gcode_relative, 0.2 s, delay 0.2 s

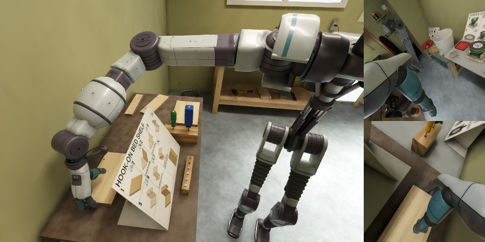R 507 -731 53, -44 -14 -89, 85 27 -46, 109, tips 21 -6 153, 30 123 154, 6 123 154. L 714 125 470, 0 0 -100, -100 0 0, 119, tips 22 14 152, 30 -130 154, 6 -130 154. Base. Camera 739 -261 727, -72 -31 -62, -41 91 1

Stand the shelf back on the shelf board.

T1 G91 G1 X-24.7 Y-7.7 Z0.2 A0.0 B0.0 C0.0 S107.6
T1 M100 (middle) 1.0 0.0 0.9
